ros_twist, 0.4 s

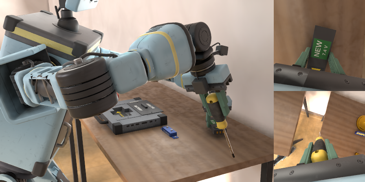R 543 -272 283, 34 12 -93, 78 -60 20, 33. L 630 238 38, 0 18 -98, 100 10 2, 52. Base. Camera 387 -1105 584, -6 96 -28, 100 5 -5

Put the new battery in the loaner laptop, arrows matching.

right_twist: {linear: {x: 0.000, y: 0.000, z: 0.000}, angular: {x: 0.00, y: 0.00, z: 0.00}}
right_gripper: {position: 0.000}
left_twist: {linear: {x: -0.072, y: -0.050, z: 0.013}, angular: {x: 0.01, y: -0.06, z: -1.30}}
left_gripper: {position: 0.042}
cmd_vel: {linear: {x: 0.000, y: 0.000}, angular: {z: 0.000}}
